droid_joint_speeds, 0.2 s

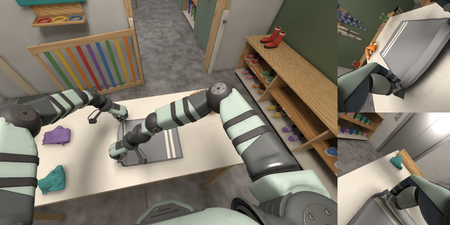R joints 88 6 61 95 16 4 -93, 389 143 52, 1 13 -99, 5 99 13, 0, tips 13 37 102, 14 49 105, 3 47 105, -10 42 102. L joints 97 15 31 58 1 -45 -105, 584 128 51, 6 8 -99, 6 99 8, 0, tips 13 -32 105, 17 -44 106, 5 -42 106, -10 -38 102. Torso joints 748. Base. Head -12 54. Camera 127 -15 692, 57 -12 -81, -21 -98 0

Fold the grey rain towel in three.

[-0.08, 0.36, 0.07, 0.26, -0.13, 0.04, -0.24, 1.00, 0.000, 0.000, 0.000, 0.000, 0.000, 0.000, 0.000, 0.000, 0.000, 0.000, 0.000, 0.000, 0.22, -0.17, -0.07, 0.29, 0.18, 0.33, 0.11, 0.99, 0.000, 0.000, 0.000, 0.000, 0.000, 0.000, 0.000, 0.000, 0.000, 0.000, 0.000, 0.000, 0.020, 0.000, 0.000, 0.00, 0.00, 0.00]
